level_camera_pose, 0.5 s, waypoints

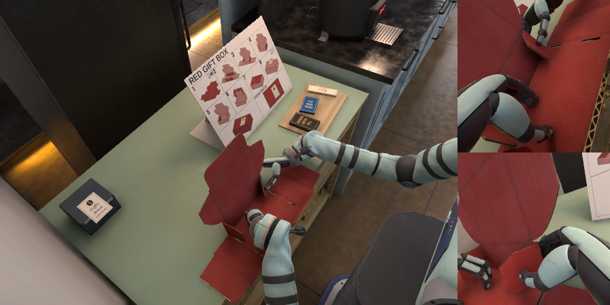R 39 816 520, -40 31 -86, -90 3 43, 21, tips 13 24 103, 17 58 104, 3 58 104. L 19 838 388, 0 100 0, 41 0 -91, 40, tips 13 -13 104, 18 -66 105, 3 -66 105. Base. Camera 853, -6 78 62, 100 7 0
R510704380460531414410503543021t500500500i500500500m500500500 L505710347500600500541500409040t500500500i500500500m500500500 B500500500

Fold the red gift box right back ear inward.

R508704379460529413410509544000t501516496i500485496m500490498 L505712347500600500541500409025t500492500i499502501m500499501
